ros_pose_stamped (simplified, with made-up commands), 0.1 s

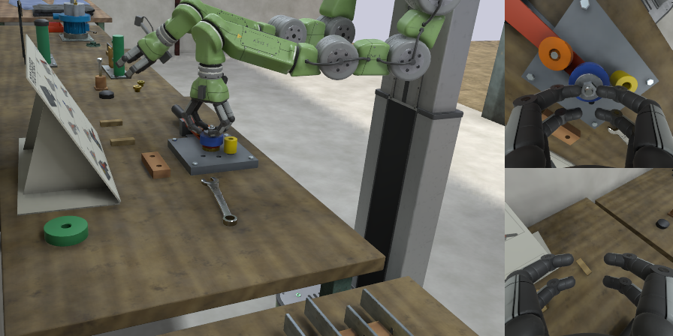R 706 -284 1060, 58 -46 -67, -62 -79 0, 39, tips 19 -27 130, 18 28 130, -18 27 130, -18 -28 130. L 567 17 960, 0 0 -100, -67 74 0, 18, tips 18 16 131, 18 -17 131, -18 -17 131, -18 17 131. Base. Camera 1017 1225 1424, -40 -83 -39, -91 41 7
right_pose: {position: {x: 0.7062, y: -0.2838, z: 1.0596}, orientation: {x: 0.865, y: -0.297, z: 0.382, w: 0.133}}
right_gripper: {position: 0.0385}
right_thumb: {thumb_x: 0.0186, thumb_y: -0.0270, thumb_z: 0.1301}
right_index: {index_x: 0.0184, index_y: 0.0275, index_z: 0.1302}
right_middle: {middle_x: -0.0184, middle_y: 0.0275, middle_z: 0.1301}
right_ring: {ring_x: -0.0184, ring_y: -0.0278, ring_z: 0.1304}
left_pose: {position: {x: 0.5666, y: 0.0173, z: 0.9599}, orientation: {x: 0.362, y: -0.932, z: 0.001, w: 0.001}}
left_gripper: {position: 0.0175}
left_thumb: {thumb_x: 0.0184, thumb_y: 0.0162, thumb_z: 0.1306}
left_index: {index_x: 0.0184, index_y: -0.0173, index_z: 0.1310}
left_middle: {middle_x: -0.0184, middle_y: -0.0166, middle_z: 0.1307}
left_ring: {ring_x: -0.0184, ring_y: 0.0168, ring_z: 0.1310}
base: {forward: 0.0000, left: 0.0000, turn_left: 0.000}

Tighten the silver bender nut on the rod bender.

right_pose: {position: {x: 0.7062, y: -0.2840, z: 1.0596}, orientation: {x: 0.865, y: -0.297, z: 0.382, w: 0.133}}
right_index: {index_x: 0.0184, index_y: 0.0278, index_z: 0.1301}
right_middle: {middle_x: -0.0184, middle_y: 0.0283, middle_z: 0.1301}
right_ring: {ring_x: -0.0184, ring_y: -0.0276, ring_z: 0.1303}
left_pose: {position: {x: 0.5671, y: 0.0169, z: 0.9601}, orientation: {x: 0.341, y: -0.940, z: 0.000, w: 0.002}}
left_gripper: {position: 0.0144}
left_thumb: {thumb_x: 0.0184, thumb_y: 0.0154, thumb_z: 0.1307}
left_index: {index_x: 0.0184, index_y: -0.0168, index_z: 0.1309}
left_middle: {middle_x: -0.0184, middle_y: -0.0117, middle_z: 0.1306}
left_ring: {ring_x: -0.0184, ring_y: 0.0118, ring_z: 0.1309}
